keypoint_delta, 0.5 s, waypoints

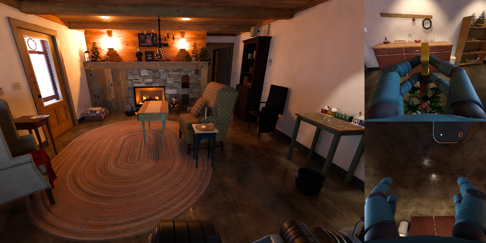R 345 372 -396, 0 100 0, -7 0 100, 112, tips 19 -66 131, 19 66 131, -19 66 131, -19 -66 131. L 477 370 217, 99 0 -11, -11 0 -99, 6, tips 18 10 131, 19 -12 130, -19 -16 130, -19 15 131. Base. Head 86 20. Camera 728, 0 34 94, 100 0 0

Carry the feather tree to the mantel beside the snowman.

R500500501 L500500501500499505499499494t500485493i501526484m501526487r501476489 B430645503 E500500
